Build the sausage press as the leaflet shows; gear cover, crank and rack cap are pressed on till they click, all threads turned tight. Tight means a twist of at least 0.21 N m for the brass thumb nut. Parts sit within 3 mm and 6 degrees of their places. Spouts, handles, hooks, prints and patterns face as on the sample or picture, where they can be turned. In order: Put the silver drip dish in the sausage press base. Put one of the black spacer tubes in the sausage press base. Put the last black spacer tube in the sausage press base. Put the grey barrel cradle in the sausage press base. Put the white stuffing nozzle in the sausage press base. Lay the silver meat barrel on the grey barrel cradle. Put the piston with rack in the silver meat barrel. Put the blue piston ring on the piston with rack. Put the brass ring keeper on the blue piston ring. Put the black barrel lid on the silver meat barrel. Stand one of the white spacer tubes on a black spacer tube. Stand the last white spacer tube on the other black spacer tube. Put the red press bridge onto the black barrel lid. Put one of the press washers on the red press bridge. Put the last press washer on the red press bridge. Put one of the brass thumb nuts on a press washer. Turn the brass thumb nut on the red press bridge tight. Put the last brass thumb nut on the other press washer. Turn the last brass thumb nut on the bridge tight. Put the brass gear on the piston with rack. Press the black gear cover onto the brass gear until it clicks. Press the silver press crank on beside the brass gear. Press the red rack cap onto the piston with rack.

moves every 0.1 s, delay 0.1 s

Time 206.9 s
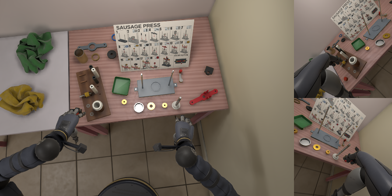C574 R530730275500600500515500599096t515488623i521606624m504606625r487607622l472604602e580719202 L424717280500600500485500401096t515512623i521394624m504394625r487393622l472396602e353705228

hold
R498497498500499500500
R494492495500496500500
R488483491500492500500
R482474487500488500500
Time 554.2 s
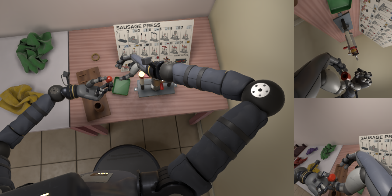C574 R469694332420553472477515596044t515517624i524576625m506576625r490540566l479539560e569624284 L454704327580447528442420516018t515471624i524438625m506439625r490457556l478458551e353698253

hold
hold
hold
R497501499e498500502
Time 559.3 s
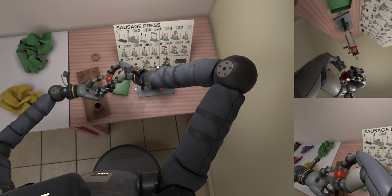C574 R458701329422557476483518597018t515528624i523561625m506560625r490542556l478542551e548612295 L454704327580447528442420516044t514483625i524424625m506424625r490460561l478460555e353698253

Lr500500502l500500503
Rt501521494r500501499 Lr500500502l500500502
Lr500500502
Lr500500502
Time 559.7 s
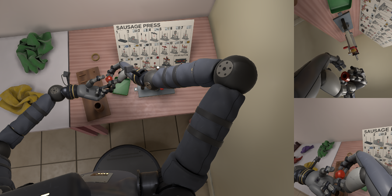C574 R458701329422557476483518597018t514528624i523561625m506560625r490543556l478542551e548612295 L454704327580447528442420516045t515483625i524423625m506423625r490460563l478460559e353698253

Lr500500502
Lr500500502
L498501499
Re504503500 L494503498
L490506496
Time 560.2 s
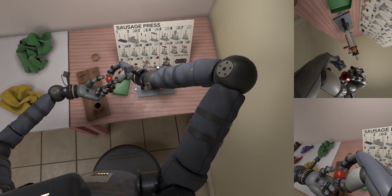C574 R458701329422557476483518597018t514528624i523561625m506560625r490543556l478542551e548612295 L454704326580447528442420516045t515483625i524423625m506423625r490460566l478461559e353699253

Re505504499 L488507495
R502497501 L484508494
R507493502 L477508492
R514486504 L474508490
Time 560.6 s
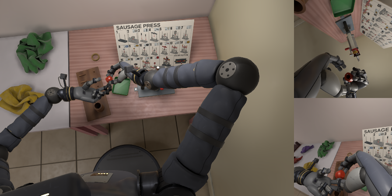C574 R458701329422557476483518597018t514528624i523561625m506560625r490543556l478542551e551614294 L449707325580447528442420516045t515483625i524423625m506423625r490460566l478461559e351699249

R522480506501498499500 L475507490
R525480507504494497500 L481506492
R528485510508490494500e546535474 L487504495
R530491511511487491500e533530479 L492503497
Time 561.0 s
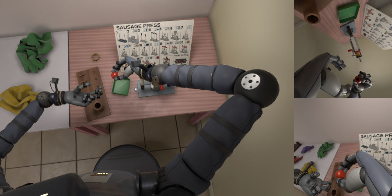C574 R466694331424560474480516597018t514528624i523561625m506560625r490543556l478542551e564617286 L438710321580447528442420516045t515483625i524423625m506423625r490460566l478461559e346698243

R529495510513483489500e518516486
R525498508514480487500e510507491
R523499508515480487500e505503495
R524499508515480487500e503498496
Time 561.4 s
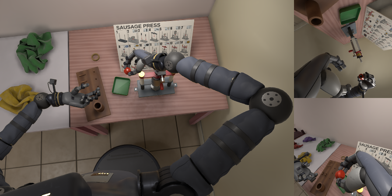C574 R479692335441576471460504591018t514528624i523561625m506560625r490543556l478542551e574626279 L436711320580447528442420516045t515483625i524423625m506423625r490460566l478461559e345698241

R526499508515480487500e501494497
R527499508515480487500i499490496e500493498
R526500507515480487500e498488498
R525501507516480486500e498489498
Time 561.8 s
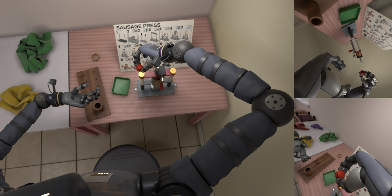C574 R491692338466591475435496576018t514528624i524561625m506560625r490543556l478542551e575624278 L436711320580447528442420516045t515483625i524423625m506423625r490460566l478461559e345698242

R524500507516480486500e499490497
R525500507515480487500e500493497
R522501506513482489500
R518503504510486491500
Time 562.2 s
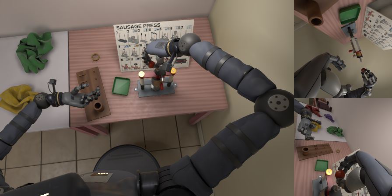C574 R504693342492599493413497550018t514528624i524560625m506560625r490543556l478542551e575620276 L436711320580447528442420516045t515483625i524423625m506423625r490460566l478461559e345698242

R511506502506492494500
R505508501e499499501
R501506500501499499500e498498502
hold
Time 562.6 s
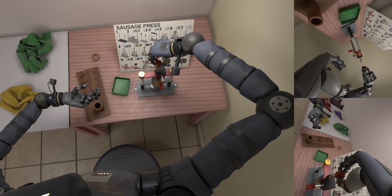C574 R508696343500600500409500540018t514528624i524560625m506560625r490543556l478542551e575620276 L436711320580447528442420516045t515483625i524423625m506423625r490460566l478461559e345697242

R499500500500500500500
hold
hold
R500501500
R499507499502500499500t503531487i497485495m500485492r500500501
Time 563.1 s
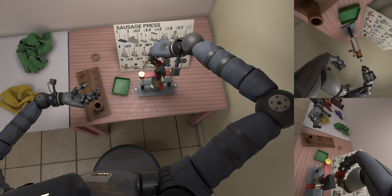C574 R508696343500600500408500540018t514528624i524560625m506560625r490543556l478542551e575620276 L436711320580447528442420516045t515483625i524423625m506423625r490460566l478461559e345697242

R499513499504500499500t505539482i496481493m500481490
R499516498504500499500t505539481m499481489
R500515499503500499500t505540481i496479492m497479489r499500500
R500512499t507538483i496482492m495479489r499500499
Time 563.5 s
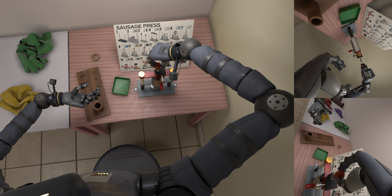C574 R508701343502600505408500540017t512529624i524560625m508561625r490543556l478542551e575621277 L436711320580447528442420516045t515483625i524423625m506423625r490460566l478461559e345697242

R499509500t507529489i496485494m500483492e497499503
R499508500t506527490m504483492e496496503
R500509501t504530488i497484494m504483492e496498504
R500510501t502532486i496482493m501481490
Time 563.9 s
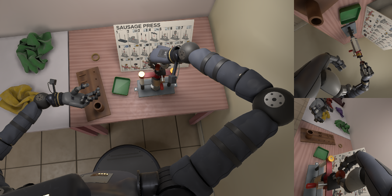C574 R508705343502600505408500540016t516529624i525560625m504561625r489543556l478542551e573621278 L436711320580447528442420516045t515483625i524423625m506423625r490460566l478461559e345698242

R501512500t502535485i496482493m501481490
R501514500t503539482i495481492m502479489
R501516501t504539481i496480491m502480490 L500501502500500500500
R501514501m498480490 L500501503
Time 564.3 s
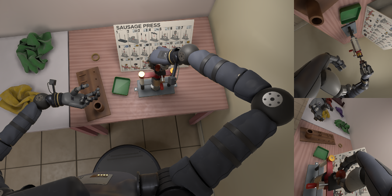C574 R507707343501600506408499540015t516529624i523558625m505560625r489543556l478542551e573621279 L436711320580447527442420516045t515483625i524423625m506423625r490460566l478461559e345697241

hold
hold
hold
R502505500t504532488i498488495m495484493
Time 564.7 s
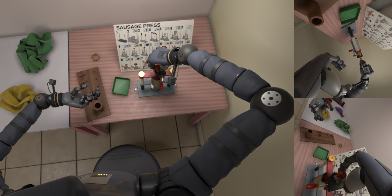C574 R507707343502600506408499540015t515528624i523556624m510560625r489543556l478542551e573622279 L436711320580447527442420516045t515483625i524423625m506423625r490460566l478461559e345698241

R502501500t501512497i499496498m498495498
R502500501t500499500i500501500m501500500
Rt500498500i499502500m501502500
Rt500497499i500503500m502502499
